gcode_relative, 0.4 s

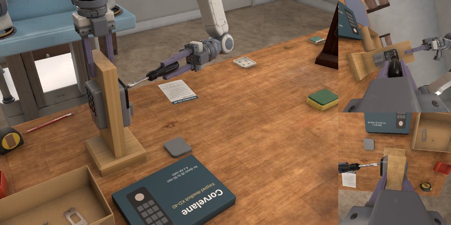R 711 8 285, 1 0 -100, 0 -100 0, 35. L 702 194 225, 23 -97 0, -18 -4 98, 29. Camera 1364 -194 649, -69 41 -60, 52 86 -1

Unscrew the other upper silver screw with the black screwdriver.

T1 G91 G1 X0.1 Y-0.7 Z0.0 A0.0 B0.0 C0.0 S25.1
T2 G91 G1 X-1.8 Y-0.7 Z-2.2 A-15.1 B49.4 C-7.0 S18.9
